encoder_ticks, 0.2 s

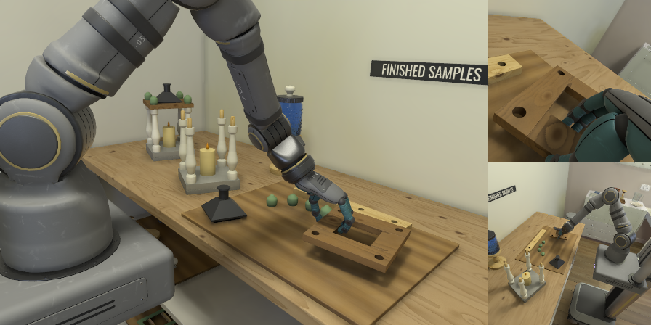R joints 30 35 28 116 87 -44 -26, 509 -114 882, 30 7 -95, 20 -98 0, 35, tips 13 16 104, 18 63 105, 3 63 105. Torso joints 577. Base. Camera -38 -480 1199, 63 72 -30, 76 -65 2
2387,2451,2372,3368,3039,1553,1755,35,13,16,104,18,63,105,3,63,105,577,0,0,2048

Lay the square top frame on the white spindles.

2382,2411,2393,3386,3056,1559,1724,20,14,35,99,17,49,102,3,57,104,577,0,0,2048
